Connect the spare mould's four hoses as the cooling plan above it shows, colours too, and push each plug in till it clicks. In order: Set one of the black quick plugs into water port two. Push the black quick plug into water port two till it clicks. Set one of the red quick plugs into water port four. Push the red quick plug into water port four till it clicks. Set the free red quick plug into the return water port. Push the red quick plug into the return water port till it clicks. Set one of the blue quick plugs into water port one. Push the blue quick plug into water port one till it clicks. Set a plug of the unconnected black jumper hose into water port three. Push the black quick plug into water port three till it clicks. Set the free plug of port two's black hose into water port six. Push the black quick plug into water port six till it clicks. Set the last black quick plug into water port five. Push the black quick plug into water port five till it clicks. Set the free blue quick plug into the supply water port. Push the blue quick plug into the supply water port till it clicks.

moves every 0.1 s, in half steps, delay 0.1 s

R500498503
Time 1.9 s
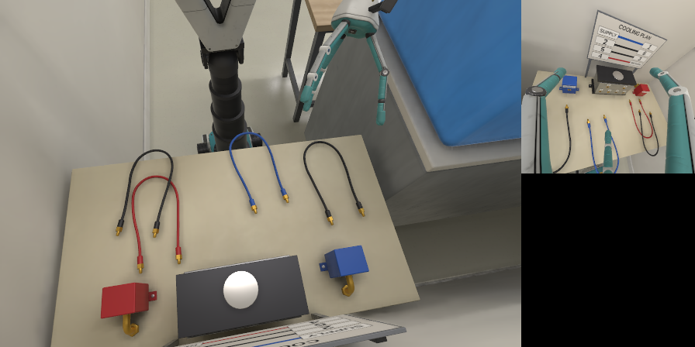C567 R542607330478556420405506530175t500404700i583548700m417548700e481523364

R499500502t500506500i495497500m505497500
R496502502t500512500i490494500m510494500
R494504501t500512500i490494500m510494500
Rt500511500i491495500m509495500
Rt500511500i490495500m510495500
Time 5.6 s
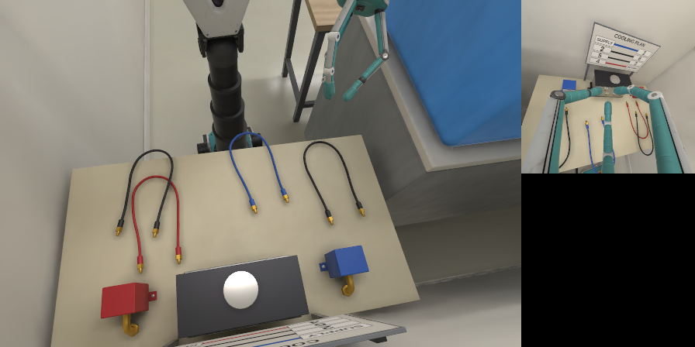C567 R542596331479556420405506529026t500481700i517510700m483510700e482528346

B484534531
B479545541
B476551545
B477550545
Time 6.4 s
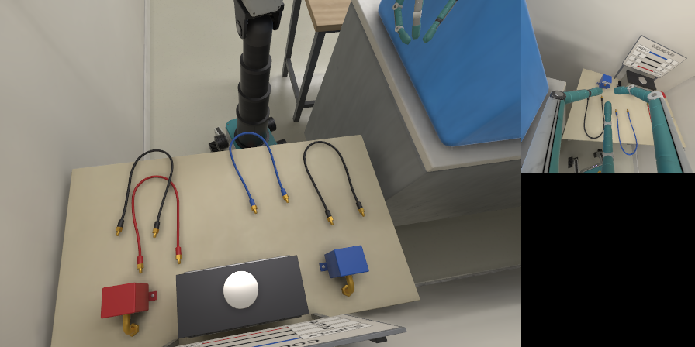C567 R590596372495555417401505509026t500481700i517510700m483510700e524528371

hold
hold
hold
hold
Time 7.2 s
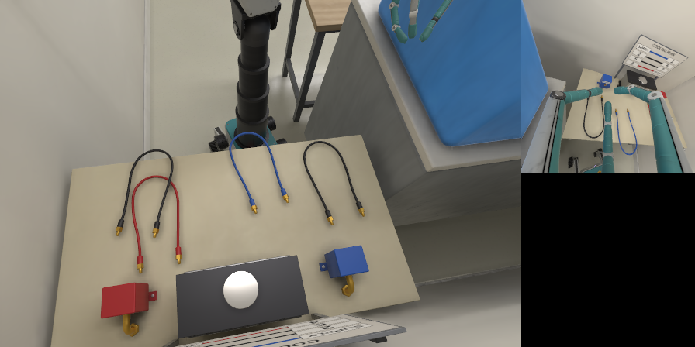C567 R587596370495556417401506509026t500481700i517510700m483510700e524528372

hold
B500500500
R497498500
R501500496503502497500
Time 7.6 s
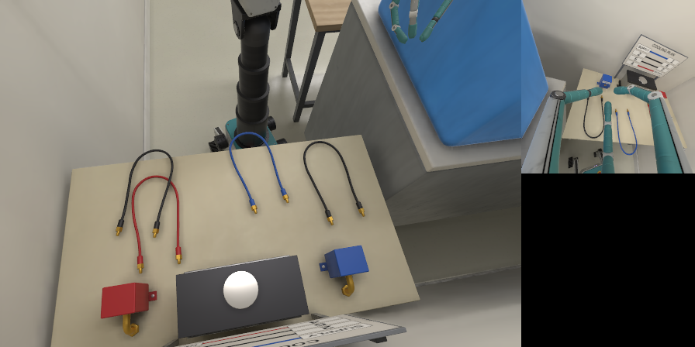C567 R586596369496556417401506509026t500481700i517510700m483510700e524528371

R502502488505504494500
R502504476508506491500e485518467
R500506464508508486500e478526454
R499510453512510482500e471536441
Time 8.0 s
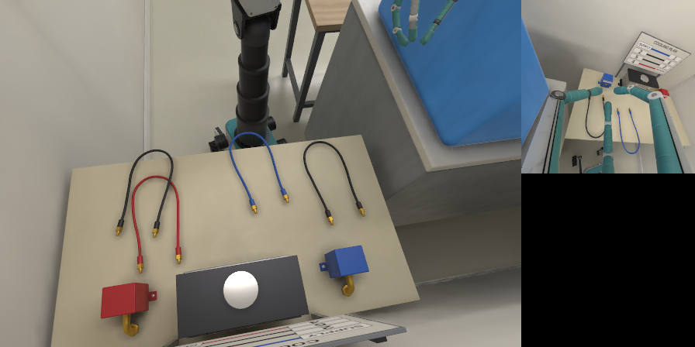C567 R586597366496559419401510512026t500481700i517510700m483510700e522530368

R496514441515514478500e461542433
R492520430517516475500e452550423
R488528416518520474500e444562416
R482536404518524471500e435572412
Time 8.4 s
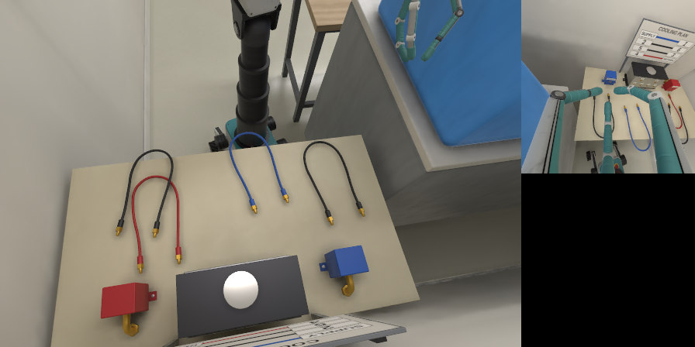C567 R586600356497566425405521522026t500481700i517510700m483510700e515537356

R472546391519528469500e425586409
R462558382519532467500e412596409
R448572373519538467500e402610411
R433586366519542467500e392620418
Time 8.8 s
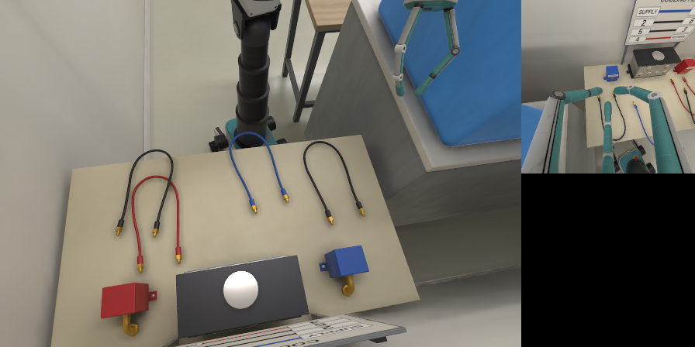C567 R581610338498575434415533541026t500481700i517510700m483510700e502552341

R417602361518546468500e381626428
R398616359515550471500e370634439
R375632361511554473500e357636452
R352644365509556476500e349640468
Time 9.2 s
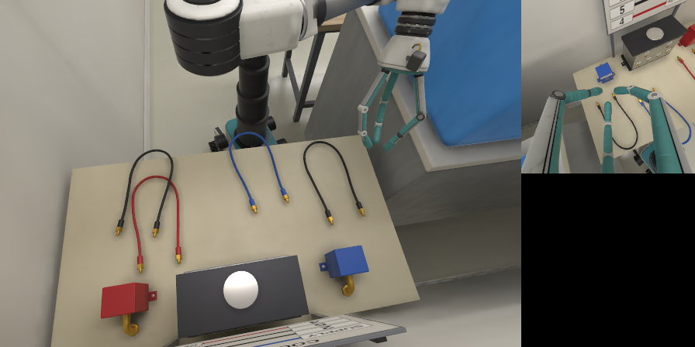C567 R565628315494582443436541565026t500481700i517510700m483510700e482572330

R329656375505558481500e335638485
R307662389504558485500e330634504
R293666406500558487500e328626523
R289662420494556485500e324610540
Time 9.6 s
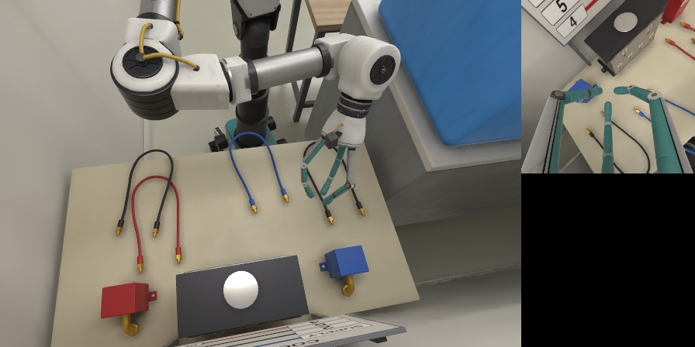C567 R536654296485585449464543583026t500481700i517510700m483510700e456594329

R295654435487550482500e324596556
R304640450480544477500e324576569
R313626465477536474500e327558581
R320608478474528474500e333536589
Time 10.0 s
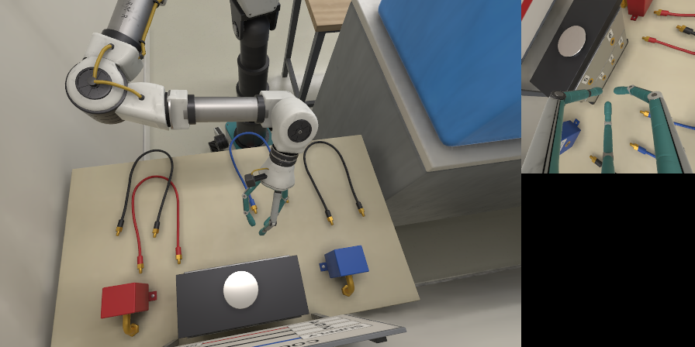C567 R504678286482583447492552585026t500481700i517510700m483510700e428608339

R323590494475522477500e343520597
R330574507474516482500
R336558519477512484500
R347544531479506488500
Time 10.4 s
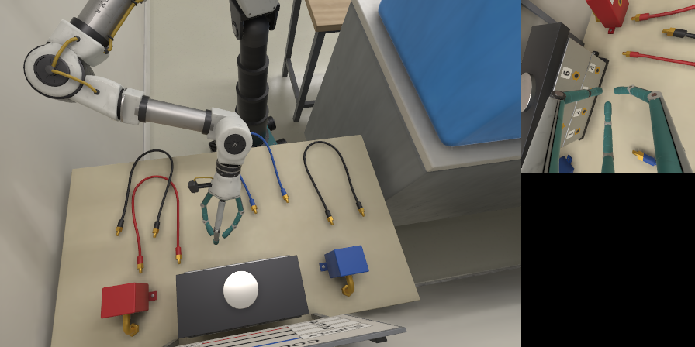C567 R476691284485577438508564577026t500481700i517510700m483510700e404610354

R358532540482500491500
R371522548485496493500
R386514552488494496500
R399508555493492497500
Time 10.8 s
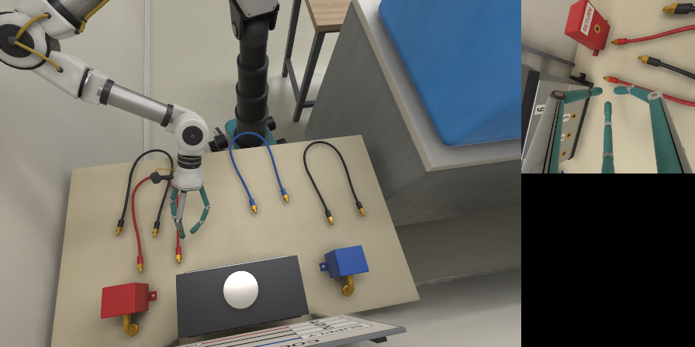C567 R454696290489572431511570571026t500481700i517510700m483510700e388601368

R414502556494490498500
R425500555497490500500
R437496552500490500500
R448496548500490500500
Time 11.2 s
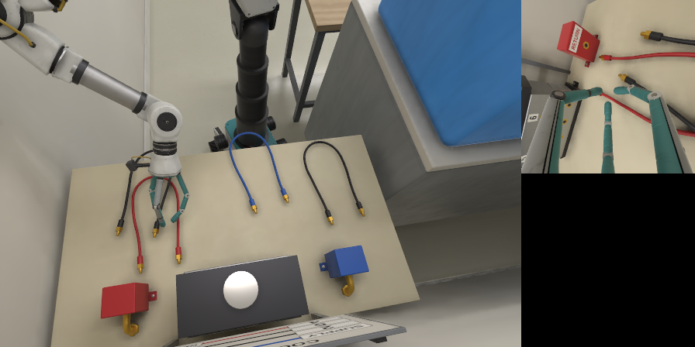C567 R441696298493570429508571570026t500481700i517510700m483510700e379592377

R459496541502490501500
R470496535502492501500
R479496526502494501500
R487496520
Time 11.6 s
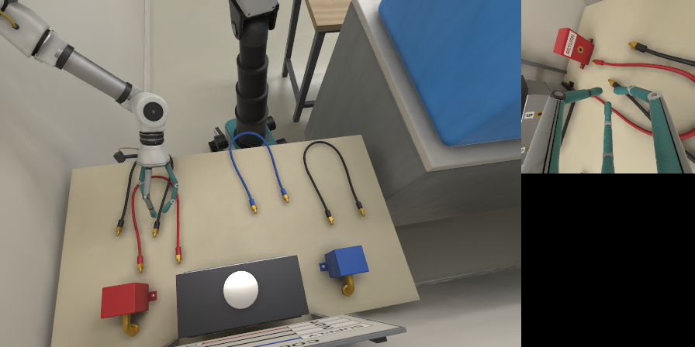C567 R435696304496571429504571570026t500481700i517510700m483510700e376585381

hold
hold
hold
hold
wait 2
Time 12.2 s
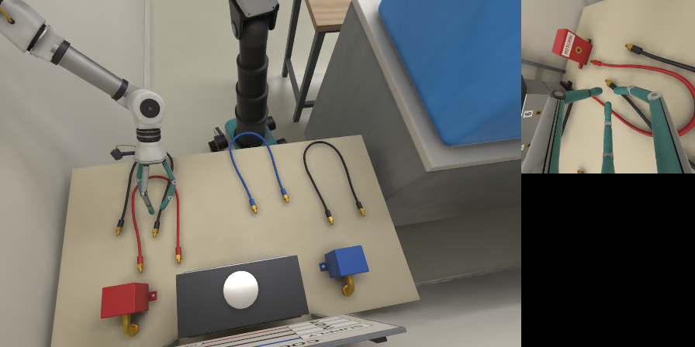C567 R434696305496571429504571571026t500481700i517510700m483510700e376584382

hold
R504496501
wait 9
R499510489
R494524475
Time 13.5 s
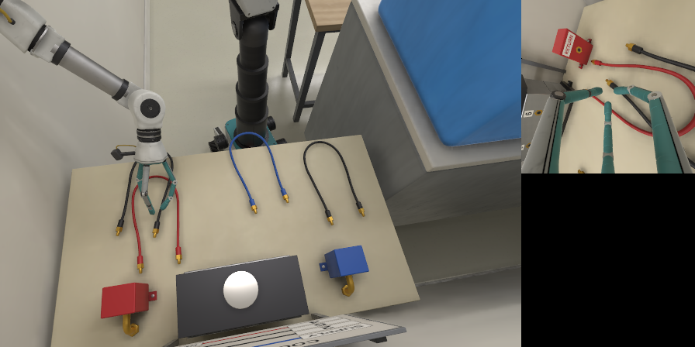C567 R435696305496571429504571571026t500481700i517510700m483510700e376585382

R493538461
R492546453
R494548454
R496546461
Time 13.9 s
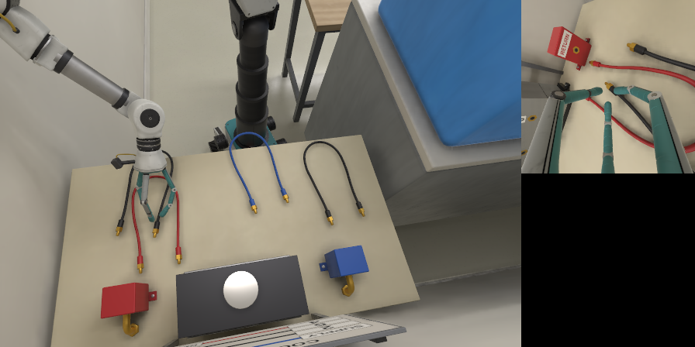C567 R434702299496571429504571571026t500481700i517510700m483510700e378590379

R499542473
R498534483
R501522493
R500510497
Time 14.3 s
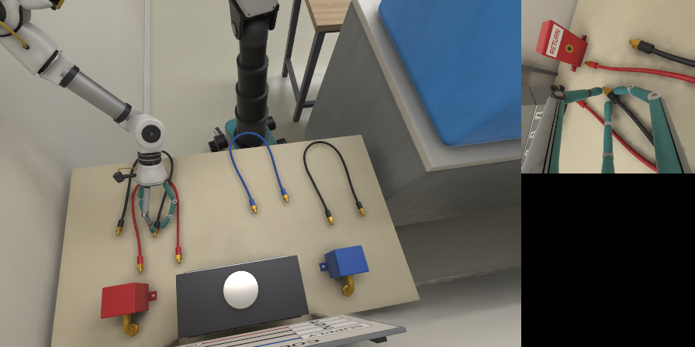C567 R433709294496571429504571571026t500481700i517510700m483510700e380594376

hold
Rt500504500i497500500m503500500
Rt500506500i495499500m505499500
Rt500506499
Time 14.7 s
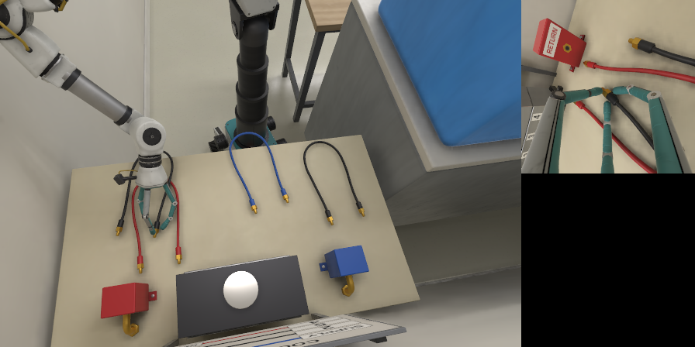C567 R433710294496571429504571570023t500482700i516507699m484507699e380595376

Rt500506500i496499501m504499501
Rt500503499i497500499m503500499
Rt500504499i495499498m505499498
hold
hold
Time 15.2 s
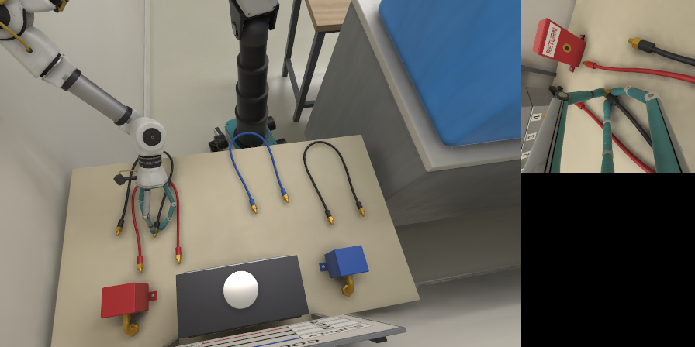C567 R433710293496571429504571570015t500486700i513506699m487506699e380595376

R505474504
R512448504
R540432499498498499500
R572432496497494500500t500501499i495498498m505498498
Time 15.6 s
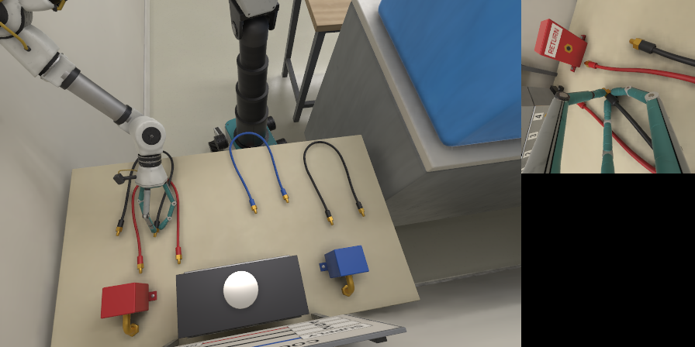C567 R434706294496571429504571571014t500488699i513506699m487506699e379592377

R607452494496490499500
R628472490494488501500
R640486489494488501500t500501500
R642494489494488501500
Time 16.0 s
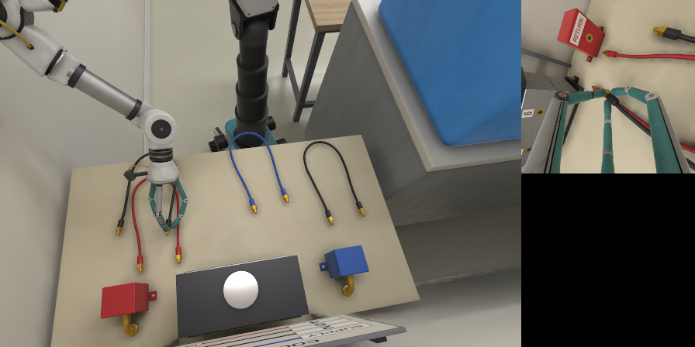C567 R450699292500569428500572569014t500488699i513506699m487506699e383599372

R644496490494488501500e562570445
R644498490494488501500e567568446
R644496490493488499500i494499499e571564447
R644496490493486499500e576562451
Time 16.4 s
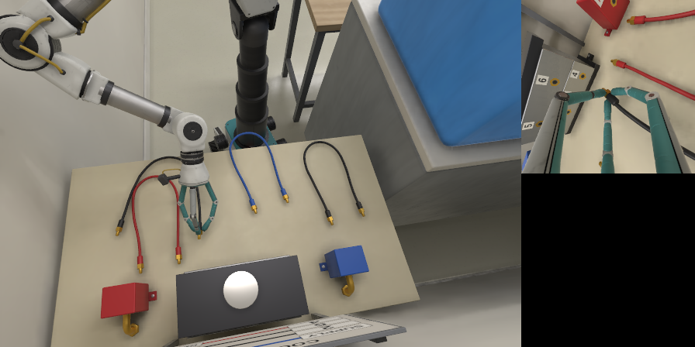C567 R473699290505567426495574567014t500488699i513506699m487506699e394610363

R640496489494486498500
R630496482496488499500i494499498m505499499
R603496467496492499500
R574496456497494500500
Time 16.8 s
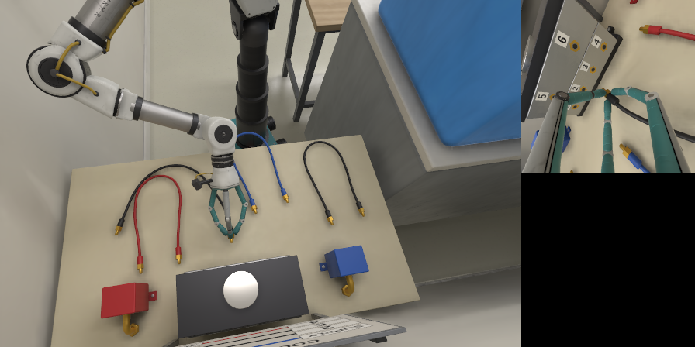C567 R495699287510565425491576564014t500488699i513507699m487507699e407619356

R543494450
R523496452
R510496465
hold
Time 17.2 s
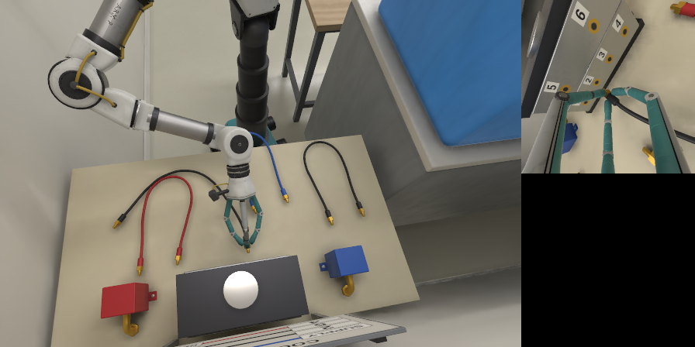C567 R503699279512564424490577563014t500488699i513507699m487507699e412621353

hold
hold
hold
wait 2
Rm506498498
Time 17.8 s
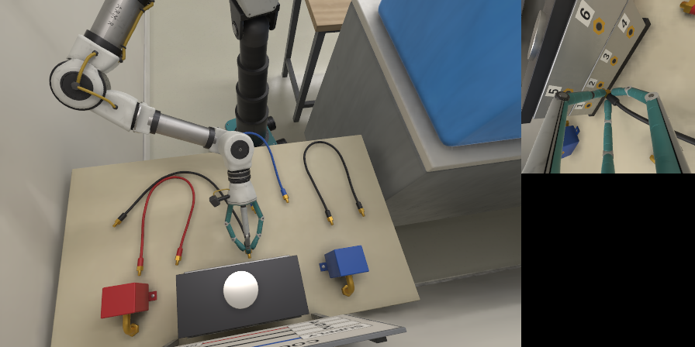C567 R503699277512564424490577563014t500488699i513507699m487507699e412621353

hold
hold
R502500491t500502500i491497497m508496498
R502504478i490497496m508496497
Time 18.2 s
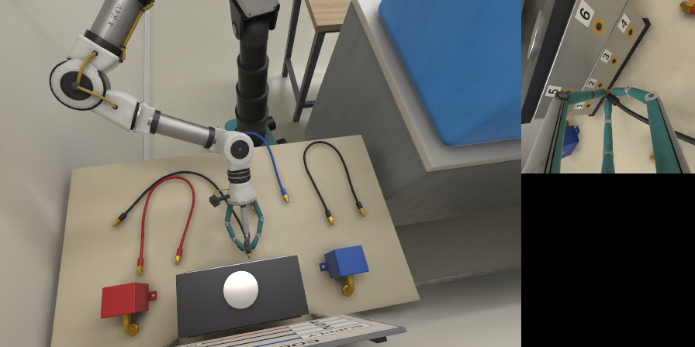C567 R503699277512564424490577563014t500488699i513507699m488507699e412621353

R504504473t500502499
R504500475500502500500i491498497m508497497
R506496479500506500500
R507494485502508501500
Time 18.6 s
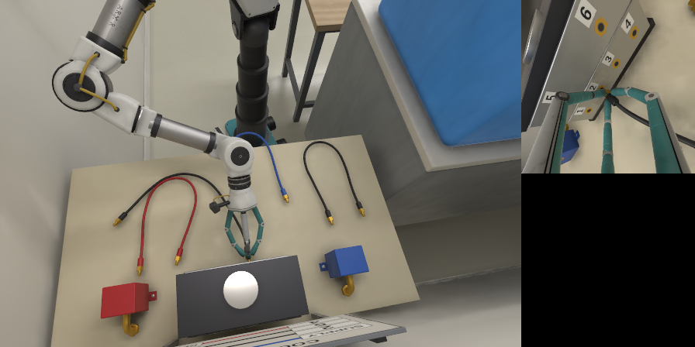C567 R503700273511564424491577564013t500489699i512506699m487506699e414621352

R508496483502508501500
R503496480t500501500
R502496481
R501496486
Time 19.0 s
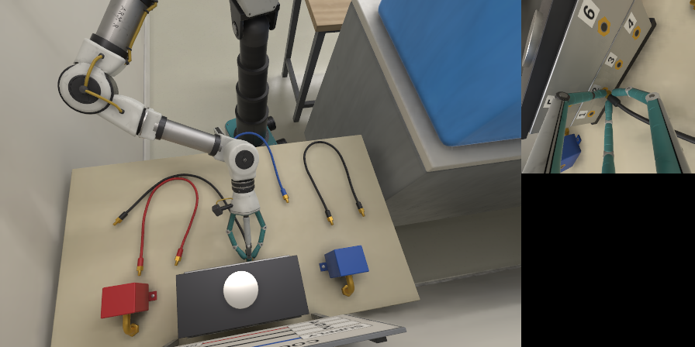C567 R504699271508565425492576565014t500490698i512508699m487509699e417622351

Rm508493497
hold
hold
Rm507492498
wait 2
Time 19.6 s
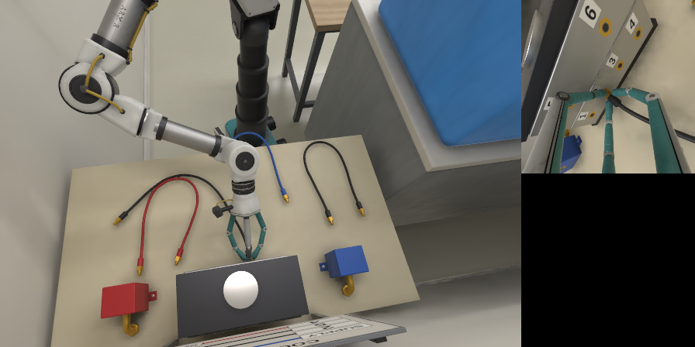C567 R504700270508565425492576565015t500490698i512508699m487510699e417622350

R502496501i496498499m504496499
R501498508496500499500i500500501m501500500
R498502519487500497500t500499500i501500500m499500500
R496506530477498497500t500498500i501501500m499501500
R493510543470498496500t500497500i501501499m498501499
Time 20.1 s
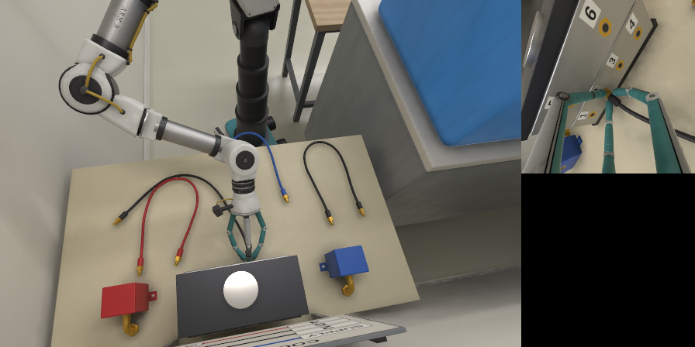C567 R504700271509563423493578562017t500489699i513509699m486510699e416623352

R494512552465496495500t500497500i502502500
R496512553464496494500t500497500i501501500m498501500e491532527
R497512549463496496500t500496500i501500500m499500500
R497512536461496494500t500496501m500499501
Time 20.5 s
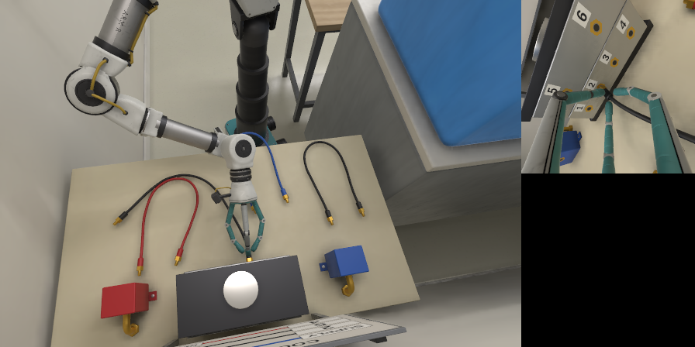C567 R503701278511547413494588547022t500485699i515510699m484511699e415629356

R498514524463496496500i501499500m500498501
R500514513468496495500
R502512507475498496500i501500500
R501508506484498497500
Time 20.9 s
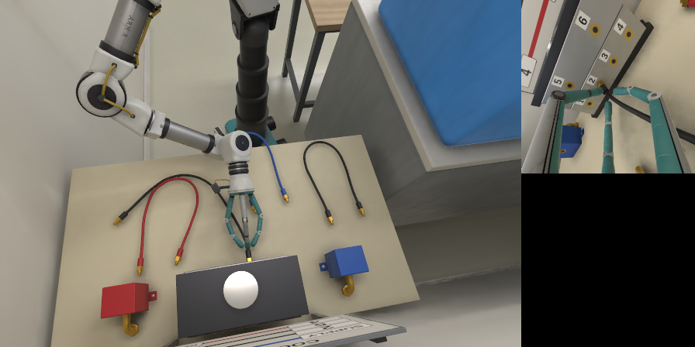C567 R503702281514529405496596529024t500481700i516509699m484509700e417635359

R502502504
hold
hold
Rm499500500
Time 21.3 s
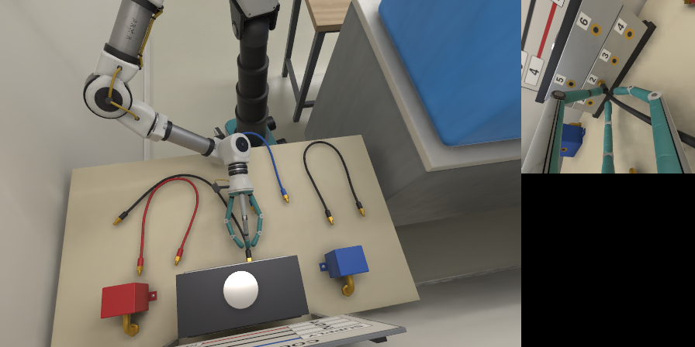C567 R503703281515524404496597524024t500481700i516510699m484509700e418636360

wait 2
R499496502506500502500
R497494500510500503500t500503500i498499500m503499500
Rt500505500i496498500m505498500
R500496503503500500500t500505500m505497500
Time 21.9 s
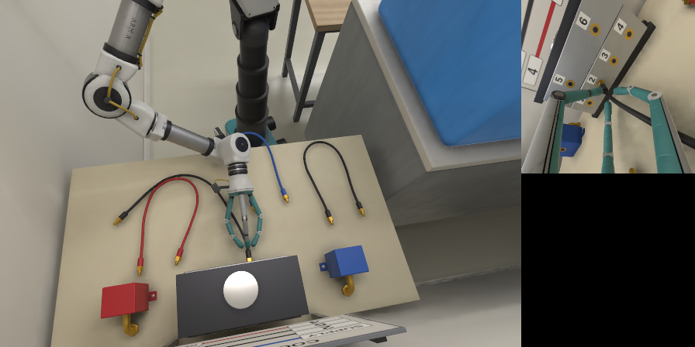C567 R502703281515528405495596527022t500483700i515509699m485509700e417634359

R502498504498500499500t500505500i497498500m505497500
R502500504496500499500t500505500i497498500m505497500
R502500504496500499500t500506500i497498501m505497500
R502500504496500499500t500506500i497498501m505497500
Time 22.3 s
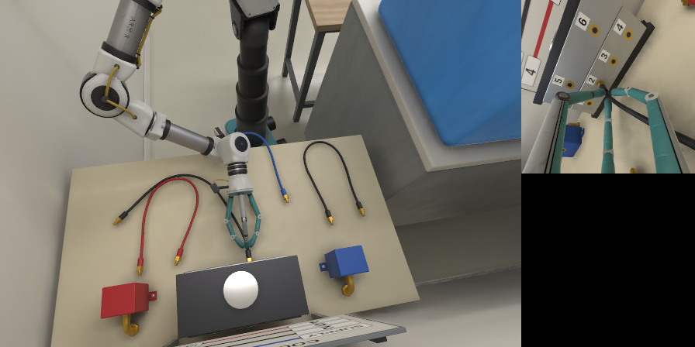C567 R502703281515527405496596527010t500488700i511506699m491505700e417635359

R500500503496500499500t500507499i496497500m505497500
R502498501496500499500t500503498i494497499m506496499
R504492495t500502498i494497499m507496499
R506484489i494497499m502498499
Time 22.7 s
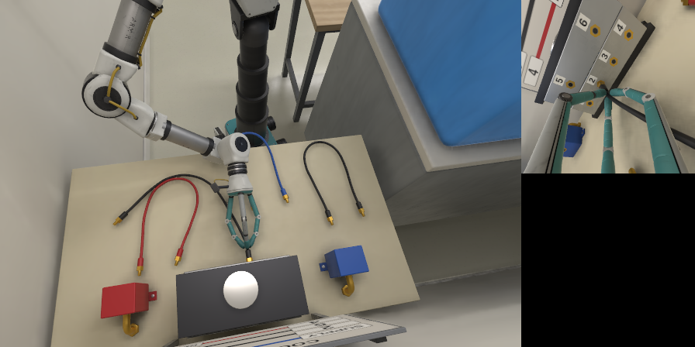C567 R502703281515525404496597525007t500488701i509505700m493504701e417636360

R505482481t500508498i492496497m508495497
R503482474t500514495i484492493m516491492
R502486466t500519493i477487489m524486488
R503488458t500519493i476486488m524484488
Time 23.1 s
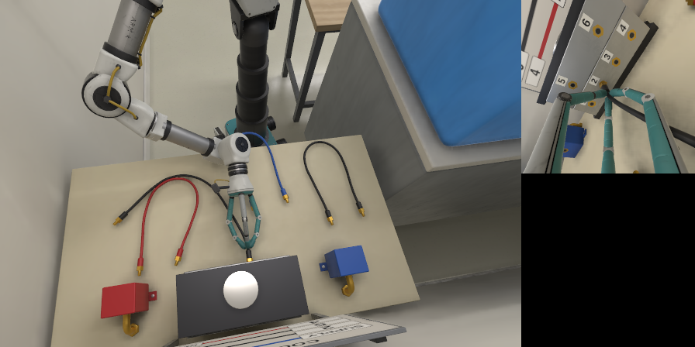C567 R503701280515525404496597525005t500492699i509506700m494506700e417635359

R502488453t500518493i476485488
R502486450m524483489
R500488459
Rt500511497i481491492m518484493
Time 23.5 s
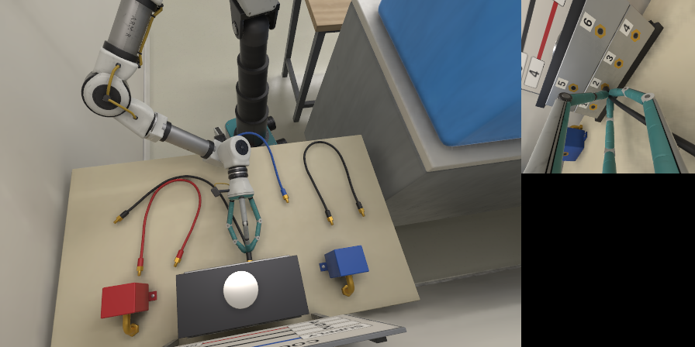C567 R503700277516525404496597525003t500495697i508504700m495509698e418634358

Rt500505500i488494496m511487497
Rt500503500i490495496m510487497
hold
Rm510487497
hold
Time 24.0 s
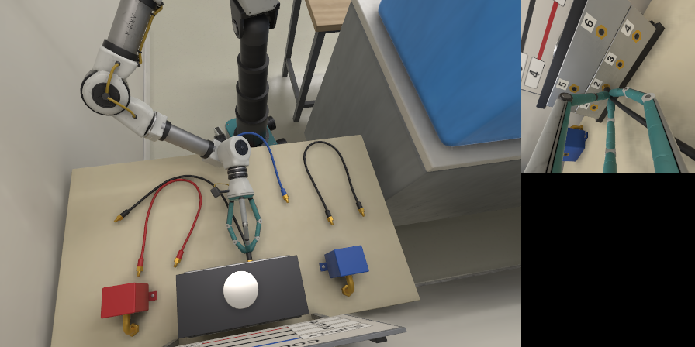C567 R503700277516525405496597525004t500497697i509504699m495511699e418634358

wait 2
R500496477
R500496487
R501496498
R501496506
R501496506t500499500i493498497m505490498
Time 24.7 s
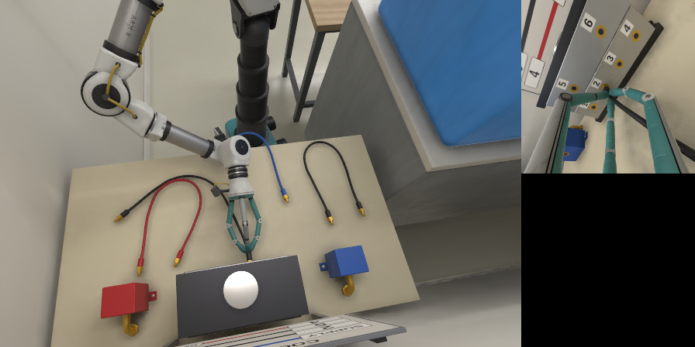C567 R503700278515525404496597525004t500495698i510503700m495510699e417635359

Rt500493501i500502499m497496500
Rt500489501i504506499m491499500
Rt500489502i505507500m490500501
Rt500495501i505505501m491501501
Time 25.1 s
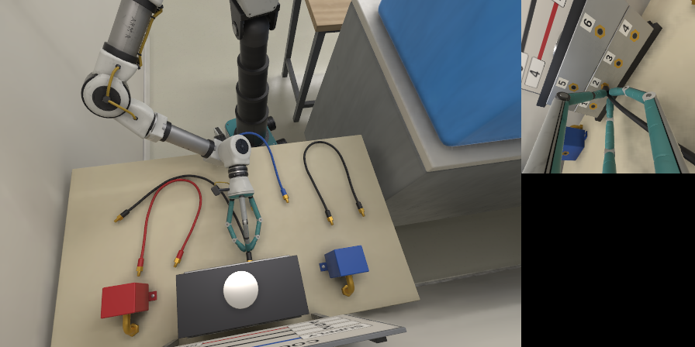C567 R503700278515525404497597524015t500485699i512506699m489507699e418635359

R500492503t500498500m497501500
R499482507507500501500
R500470510517500504500t500498500i501501500m500501500
R496456515527502504500m499501500e464450487
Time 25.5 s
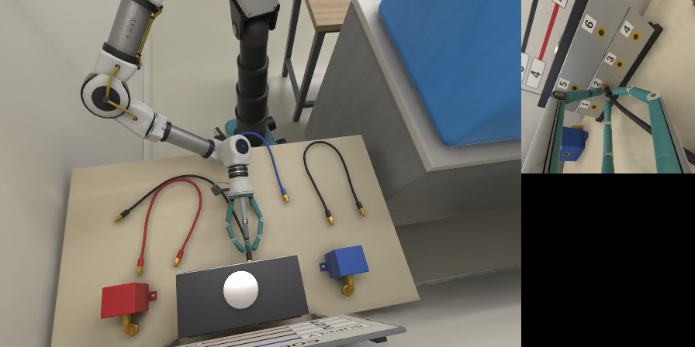C567 R503699278515526405496596526023t500482699i516509700m484508700e416633359

R488448518536504506500i501501500m499501500
R464450520539510503500t500499500i501500500
R438460520537518502500
R411474515533526501500
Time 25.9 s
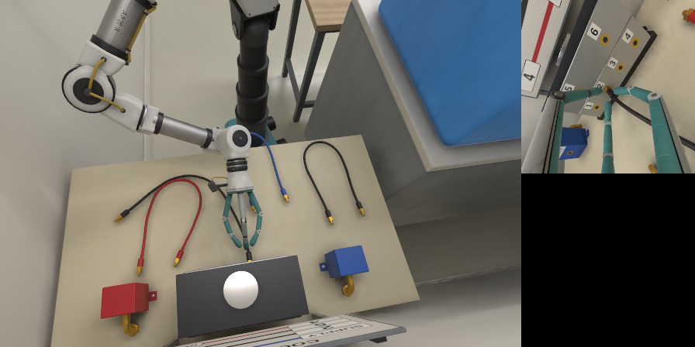C567 R499693280511544411495590544026t500480700i517510700m483510700e409624357

R392486513528534500500
R382494510527538499500
R377496509525538497500
R376498508524538499500
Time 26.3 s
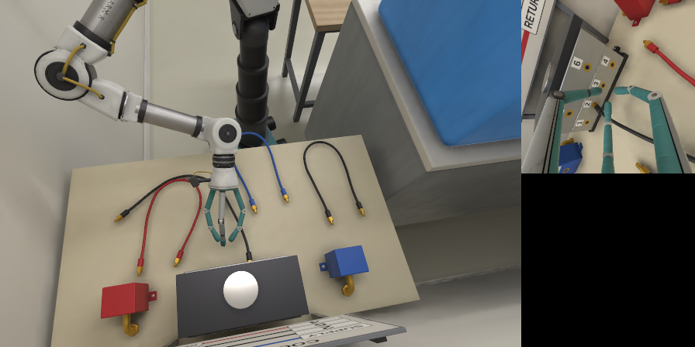C567 R481692283496558419505581558027t500480700i517510700m483510700e401617360

R377500506524538499500
R392516500521534499500
R413530494518528499500
R442544489
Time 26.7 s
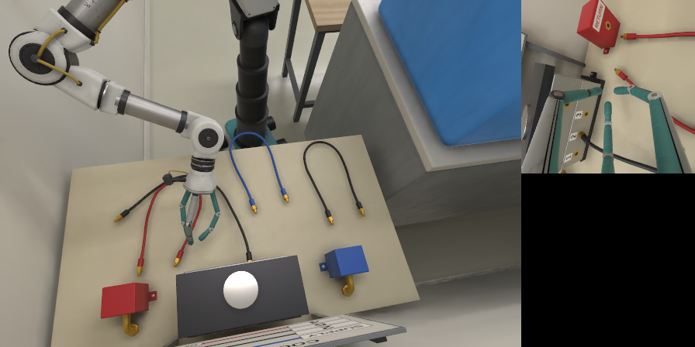C567 R461694283482568429518573566027t500480700i517510700m483510700e395611363

R467544486
R486532492
R495516496
hold
